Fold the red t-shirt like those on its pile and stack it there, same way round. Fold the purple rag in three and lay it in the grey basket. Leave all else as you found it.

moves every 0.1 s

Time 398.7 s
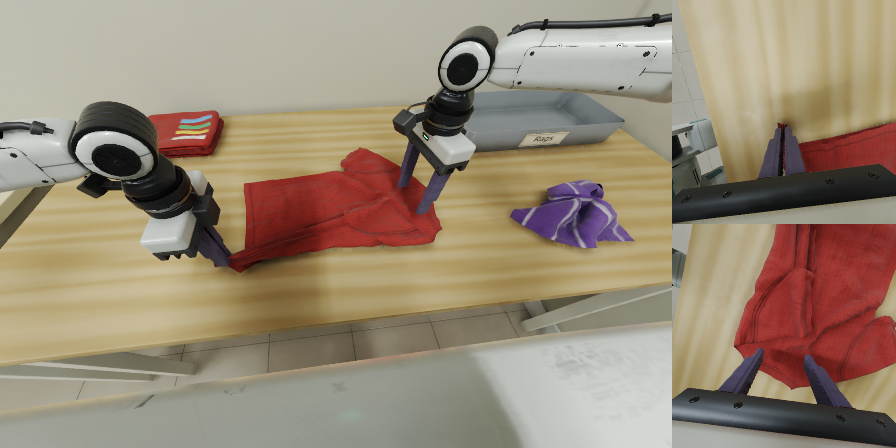C555 R544598337499600500472500596075e605520294 L444604301500600500489500599005e377530266 E493554

R524507496500518499510
R518507497500518499500
R512508498500515500500
R505510499500508500500
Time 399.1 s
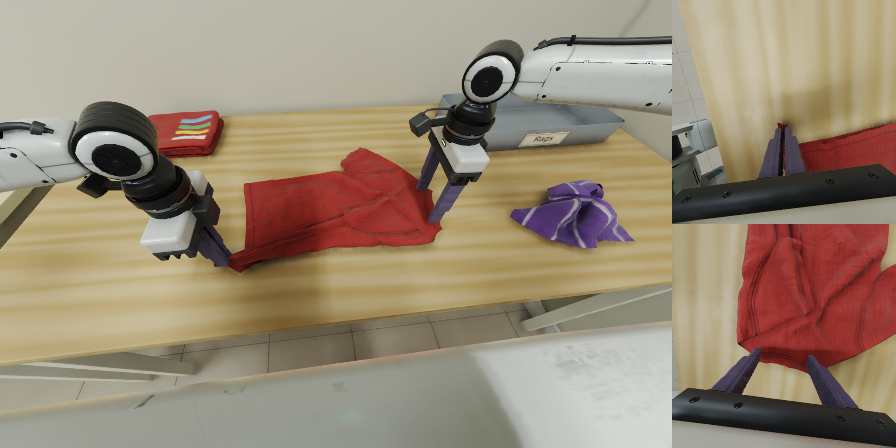C555 R552601335500600500498500600085e611522289 L444604301500600500489500599005e378530266 E493554

R501512500
R500514500e498501502
R500513500
hold
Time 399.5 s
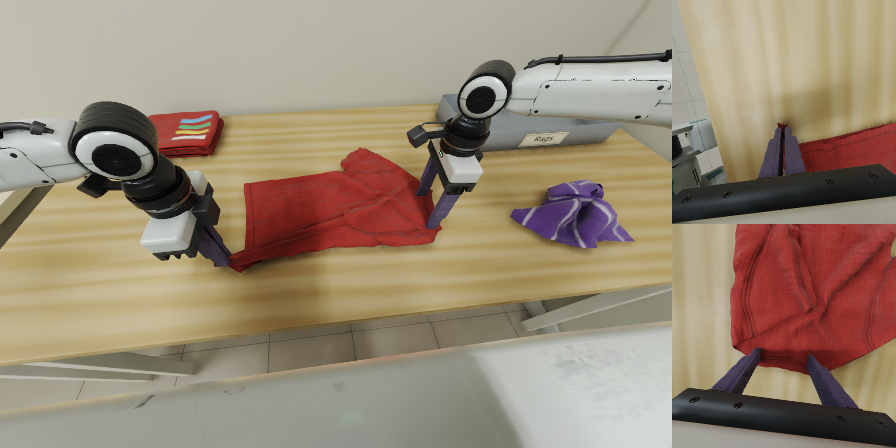C555 R553607335500600500499500600085e611523290 L444604301500600500489500599005e378530266 E493554

R500502500
hold
hold
L501496496
L501493491
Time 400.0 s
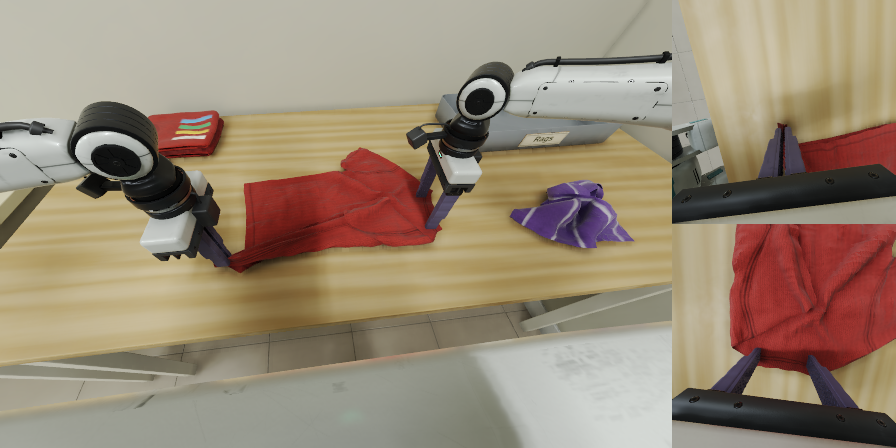C555 R553607335500600500499500600085e611523290 L444603300500600500489500599005e377529265 E493554

L501492489
L501493489
L501495488
L501497487
